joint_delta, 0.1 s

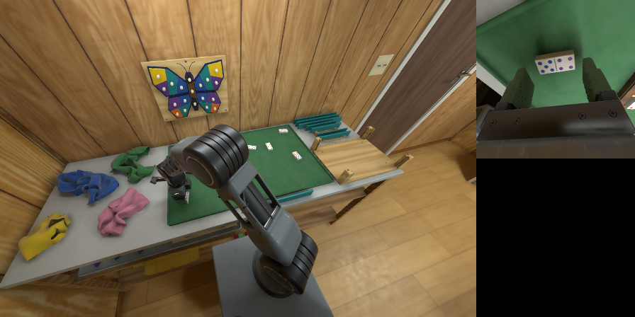R joints -37 35 103 0 42 -42, 427 280 51, 0 1 -100, 98 -18 0, 71. Torso joints 484. Base. Camera 15 144 689, 64 -19 -75, -28 -96 0

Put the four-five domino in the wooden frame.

R499516499498487502496 B500500500
